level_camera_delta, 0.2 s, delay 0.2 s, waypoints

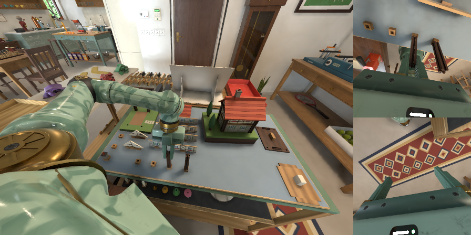R 477 297 -273, 1 100 0, 35 0 94, 110. L -33 421 246, -5 94 -33, 99 0 -15, 16. Base. Head 39 42. Camera 541, 0 67 74, 100 0 0

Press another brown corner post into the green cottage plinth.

R500500500501500501500 L500472500499501499484 B500500500 E498500
